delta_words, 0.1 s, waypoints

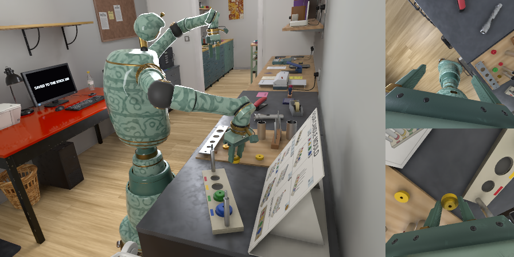R 124 505 893, -12 98 13, -77 -1 -64, 39. L 108 201 1542, 0 100 0, 24 0 -97, 110. Base. Camera 569, -3 38 92, 100 8 0

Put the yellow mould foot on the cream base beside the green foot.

R left 30 up 2 near 69 tipaway 0 close 10 L right 0 B500500500
